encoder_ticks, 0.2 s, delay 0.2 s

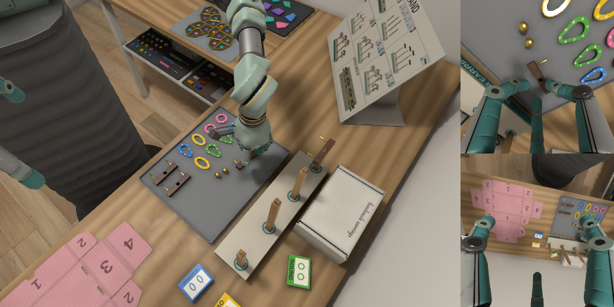R joints 106 10 -84 92 -116 122 132, 452 23 436, 0 0 -100, 0 100 0, 142, tips 0 -82 147, 71 41 147, -71 41 147. L joints 31 58 -47 95 92 -99 72, 426 409 57, 0 0 -100, -97 -24 0, 31, tips 0 24 147, 20 -11 146, -20 -12 147. Torso joints 495. Base. Camera 742 191 690, -46 23 -86, 50 87 -3
3258,2158,1097,3090,732,3435,3550,142,0,-82,147,71,41,147,-71,41,147,2406,2705,1509,3132,3093,925,2872,31,0,24,147,20,-11,146,-20,-12,147,495,0,0,2048

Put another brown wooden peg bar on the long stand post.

3258,2158,1097,3090,732,3435,3550,142,0,-82,147,71,41,147,-71,41,147,2377,2681,1509,3094,3043,974,2835,31,0,24,147,20,-12,146,-20,-12,146,495,0,0,2048
